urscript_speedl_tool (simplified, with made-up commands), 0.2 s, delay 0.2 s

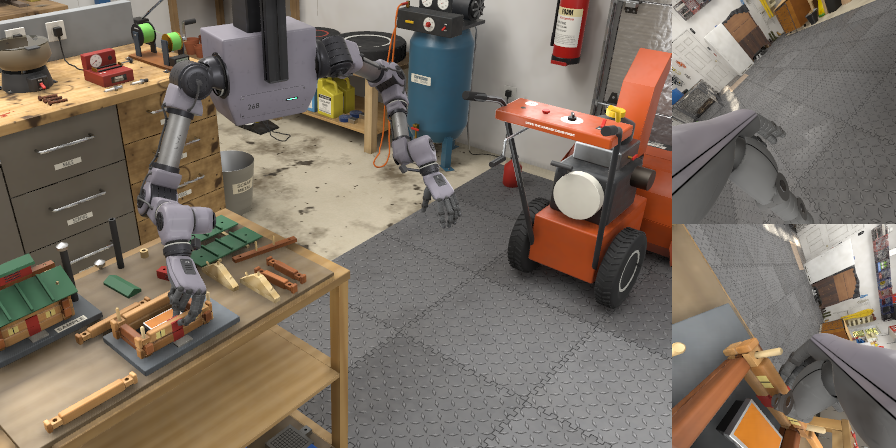R -360 940 1236, -35 87 -34, 75 4 -66, 13, tips 15 34 124, 22 62 125, 5 61 125, -12 43 56, -28 40 51. L 311 1046 1900, 0 100 0, -51 0 86, 96, tips 15 12 123, 26 -105 124, 5 -106 125, -16 -106 122, -40 -102 103. Base. Camera 1755, 0 49 87, 100 1 0

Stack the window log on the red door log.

right: speedl(in_tool([0.005, 0.004, 0.003, 0.00, 0.00, 0.00]), a=5)
right: rq_move(216)
right: set_thumb([-0.005, -0.030, 0.005])
right: set_index([0.000, 0.020, 0.005])
right: set_middle([0.000, 0.020, 0.005])
right: set_ring([0.000, 0.000, 0.000])
right: set_little([0.000, 0.000, 0.000])
left: speedl(in_tool([0.000, 0.000, 0.000, 0.00, 0.00, 0.00]), a=5)
left: rq_move(0)
left: set_thumb([0.000, 0.000, 0.000])
left: set_index([0.000, 0.000, 0.000])
left: set_middle([0.000, 0.000, 0.000])
left: set_ring([0.000, 0.000, 0.000])
left: set_little([0.000, 0.000, 0.000])
set_base([0.000, 0.000, 0.00])
